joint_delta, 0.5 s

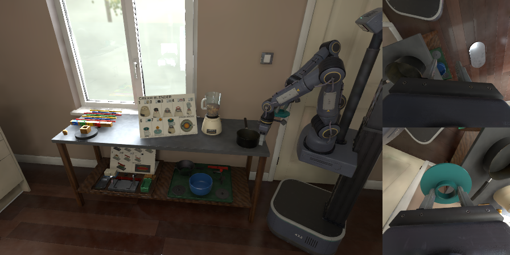R joints -35 23 12 119 -40 58 104, 340 -38 207, 22 -14 -97, 53 85 0, 55. L joints 33 8 17 124 -31 45 11, 334 324 147, 3 0 -100, -9 100 0, 46. Torso joints 430. Base. Camera 58 1425 811, 51 -72 -48, -82 -58 0

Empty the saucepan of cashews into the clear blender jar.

R500500500500500500500490 L500501499501499499501500 B512470688
